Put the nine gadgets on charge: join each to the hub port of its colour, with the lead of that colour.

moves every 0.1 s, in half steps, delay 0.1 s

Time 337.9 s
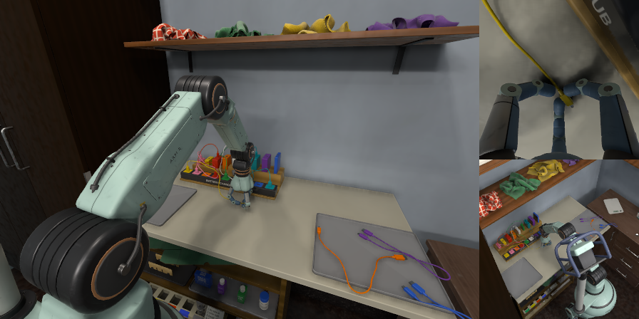C523 R501640445500600500599500487015t500486633i514508633m486508633e475520385

Rt500504500
Rt500504500
Rt500505500
Rt500505500
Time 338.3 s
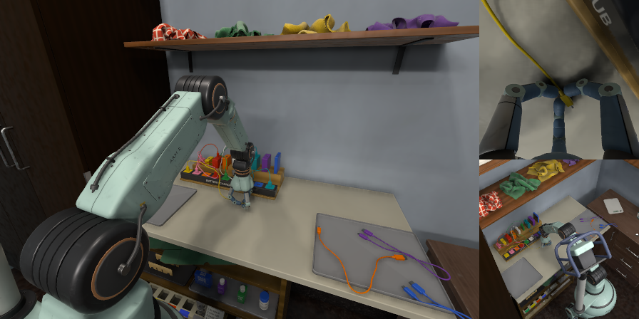C523 R501640445500600500599500487013t500491633i515508633m486508632e475520385

Rt500505500
Rt500502498i497498498m503498498
Rt500503497i493495496m507496497
Rt500505495i489493493m510494494
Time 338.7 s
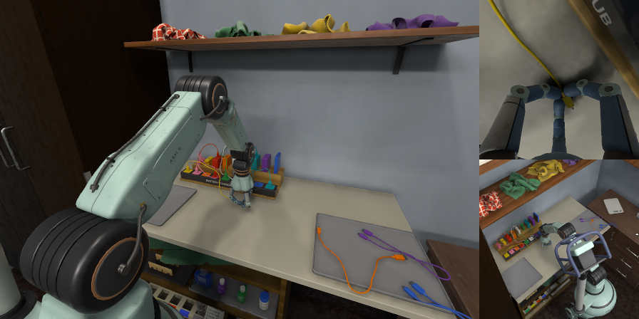C523 R501640445500600500599500487008t500495632i514508632m487507631e475520385

Rt500503498i493496496m506497497
Rt500502499i496498498m503499499
R500496500
R500492500
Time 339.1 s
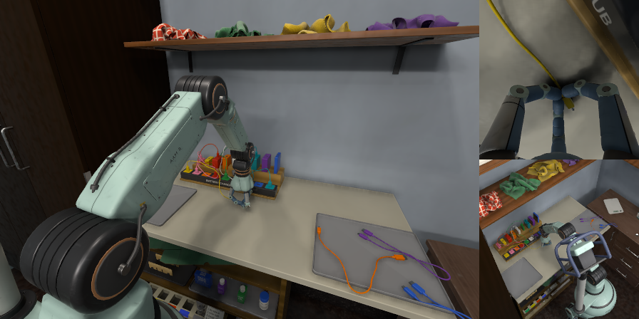C523 R501640445500600500599500487004t500496631i512507632m489505631e475520385

R500488500
R500482500
R500472500
R500464500
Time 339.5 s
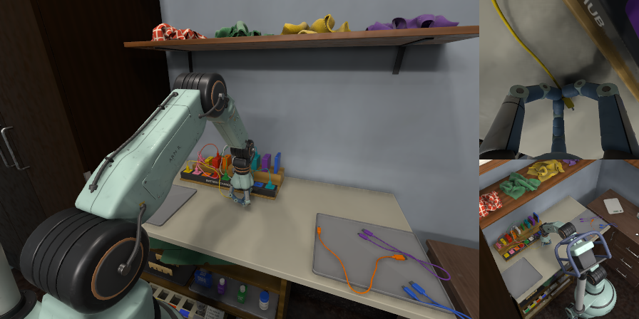C523 R501636445500600500599500487005t500496632i512507632m489505631e475519384

R500462500
R500464500
R500472500
R500482500
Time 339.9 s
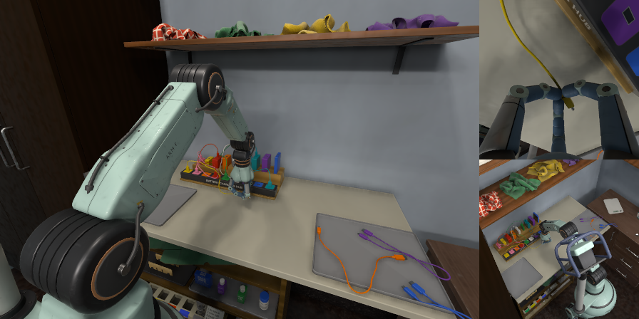C523 R501628445500600500599500487005t500496632i512507632m489505631e474514382

R500492500
hold
hold
R500490500503504501500
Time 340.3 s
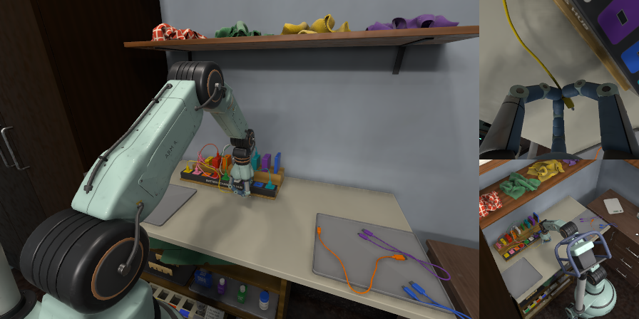C523 R501627445500600500599500487005t500496632i512507632m489505631e473513381

R500478500507506500500
R499466498512508500500
R495456499515512502500
R486448499518514503500
